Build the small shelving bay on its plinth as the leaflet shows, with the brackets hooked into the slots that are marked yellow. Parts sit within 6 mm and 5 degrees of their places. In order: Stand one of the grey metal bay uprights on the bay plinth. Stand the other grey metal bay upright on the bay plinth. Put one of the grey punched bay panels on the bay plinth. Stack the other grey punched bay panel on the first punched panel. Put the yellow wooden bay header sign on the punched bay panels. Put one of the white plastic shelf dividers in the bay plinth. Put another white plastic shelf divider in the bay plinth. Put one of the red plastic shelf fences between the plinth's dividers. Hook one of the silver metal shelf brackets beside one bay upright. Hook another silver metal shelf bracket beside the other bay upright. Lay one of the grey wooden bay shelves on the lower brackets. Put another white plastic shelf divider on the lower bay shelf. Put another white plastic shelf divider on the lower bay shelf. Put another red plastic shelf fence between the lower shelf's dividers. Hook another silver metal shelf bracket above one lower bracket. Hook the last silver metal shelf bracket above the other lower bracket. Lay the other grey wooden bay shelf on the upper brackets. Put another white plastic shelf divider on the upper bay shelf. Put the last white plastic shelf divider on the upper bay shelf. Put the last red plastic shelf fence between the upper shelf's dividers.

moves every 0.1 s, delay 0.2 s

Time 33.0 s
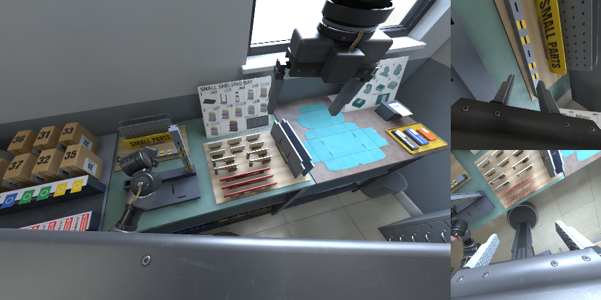C556 R536553309500600500600500497110e588465269 L412662349486586550526455585044e415642252 E502556

L486505519485489490500
L488504519485489491500
L490503519485488492500
L491504519485487493500
L493506519486486493500
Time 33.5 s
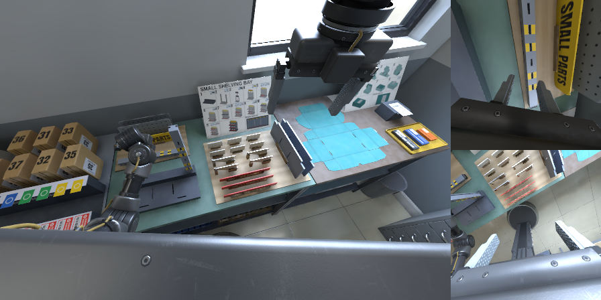C556 R536553308500600500600500497110e589465269 L407664358492596527505473596044e414635275 E502556

L494508518486487494500
L496513515487487494500
L498516510488487495500
L501512504493491497500
hold
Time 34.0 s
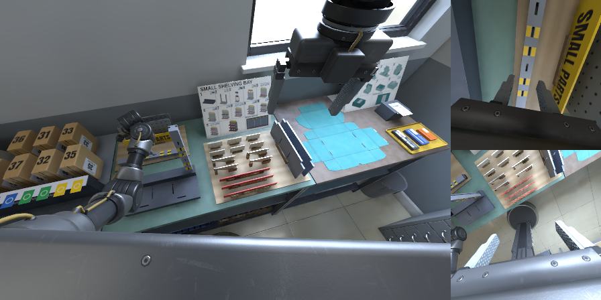C556 R536553308500600500600500497110e589465269 L405670366500600501478499598044e417625293 E502556

L500500500
hold
hold
hold
hold
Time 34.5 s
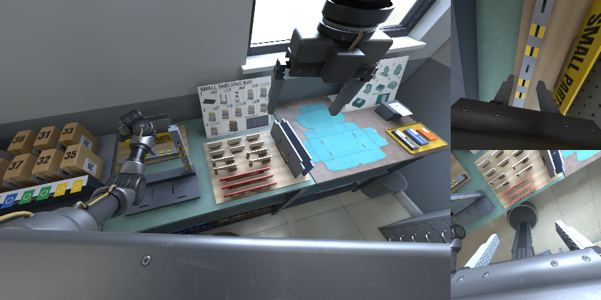C556 R536553309500600500600500497110e589465269 L405671366500600500477500597044e418624295 E502556

hold
L500511500
L499522500
L499529500
L499529500
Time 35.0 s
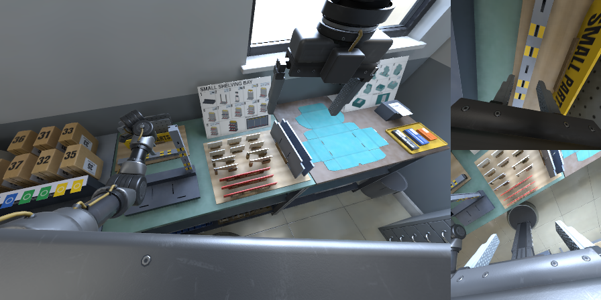C556 R536553309500600500600500497110e589465269 L404676366500600500477500597044e421625295 E502556

L500525500
L500520500
L500511500
hold
hold
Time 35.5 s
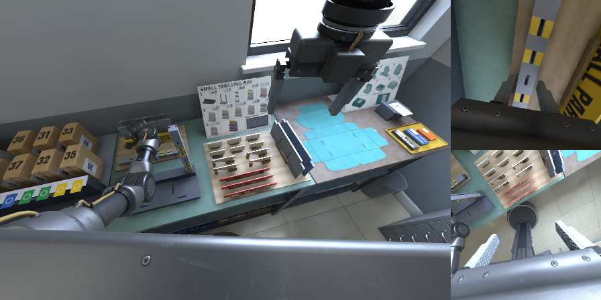C556 R536553308500600500600500497110e589465269 L404686366500600500477500597044e426625296 E502556

L500499500500500500473
hold
hold
hold
hold
hold
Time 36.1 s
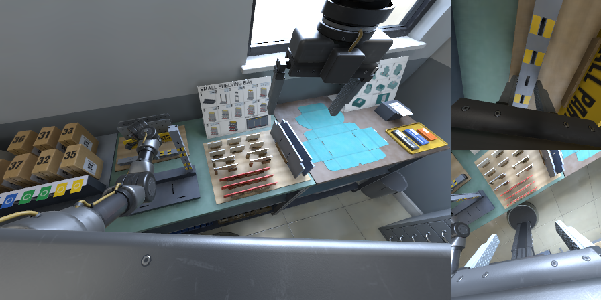C556 R536553308500600500600500497110e589465269 L404686366500600500477500597030e426625296 E502556

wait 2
L499487500
L499475500
L499465500501501501500
L499463499501503502500
L497465499504507505500
L495469498507511508500
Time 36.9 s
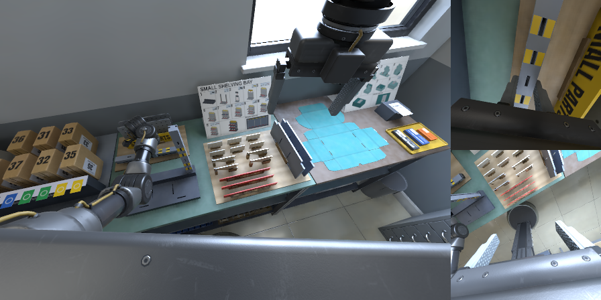C556 R536553308500600500600500497110e589465269 L404677366499600501478499598030e420625294 E502556

L493474495509514510500
L490475493510514511500
L488477491510514511500
L487478489510513511500
L487480488510513511500
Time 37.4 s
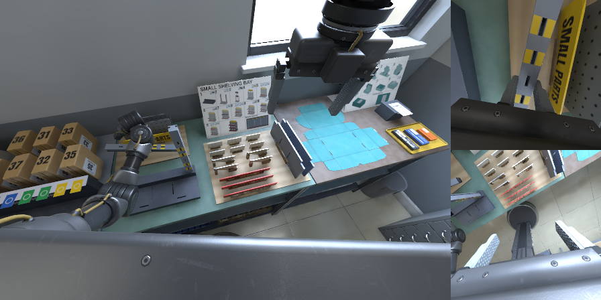C556 R536553308500600500600500497110e589465269 L401663364486598515499484599030e408629284 E502556

L486480487511513512500
L486481486511512512500
L485481486511512512500
L486482485511512512500
L487483484511511512500
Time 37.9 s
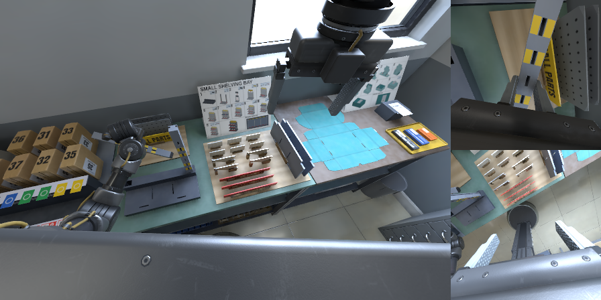C556 R536553308500600500600500497110e589465269 L393653358472588539528468591030e396631269 E502556

L487483483511511513500
L488482484511511513500
L489482483511510513500
L489482482511510513500
L490482481511510514500e481492461
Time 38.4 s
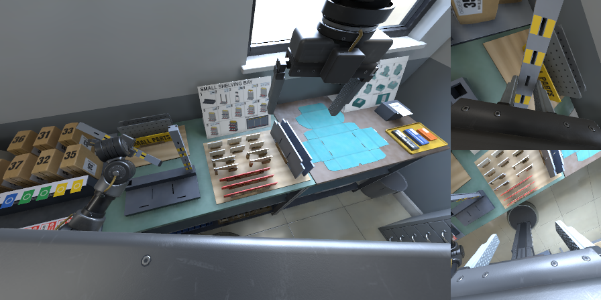C556 R536553308500600500600500497110e589465269 L388646351465573558550462578030e387631251 E502556

L492482481511510514500
L493481481511510515500
L495482481510510514500
L496481480510509514500
L498482480510508514500
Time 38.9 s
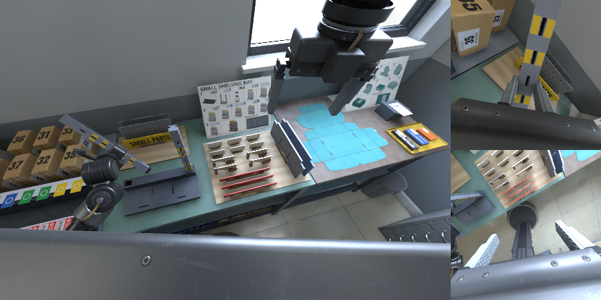C556 R536553308500600500600500497110e589465269 L383637342462551577571464560030e377625232 E502556

L499482479511509515500
L500483479510509516500
L502484478510509516500
L503487478509508516500e493483471
L504492478509508516500
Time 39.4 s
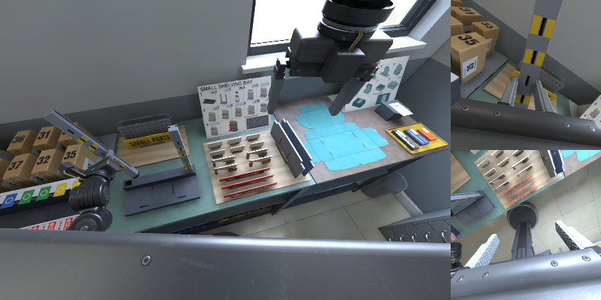C556 R536553308500600500600500497110e589465269 L382629332464528589587475542030e372618215 E502556

L505498480509508516500
L505507486509508516500
L505513491508507514500
L503511496505504509500
hold
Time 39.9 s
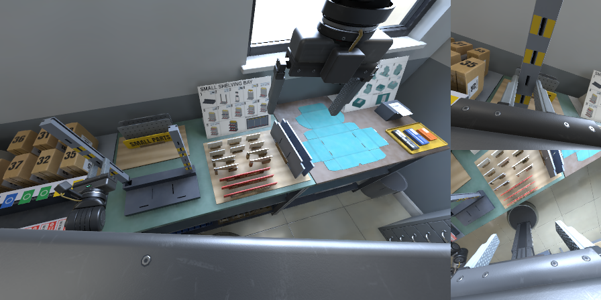C556 R536553309500600500600500497110e589465269 L384629322474502596596497526030e371612205 E502556

hold
hold
hold
L500506499
L500514499
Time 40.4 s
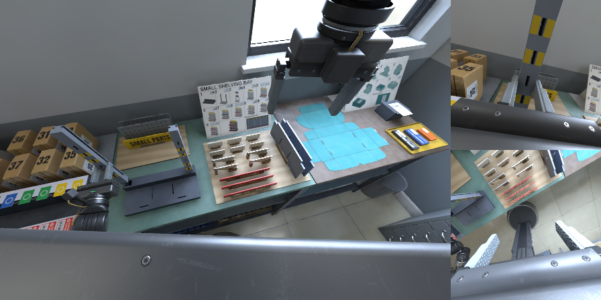C556 R536553308500600500600500497110e589465269 L385630322475500597597500525030e372612204 E502556

L500517500
L500513500
L500511500
L501510499
hold
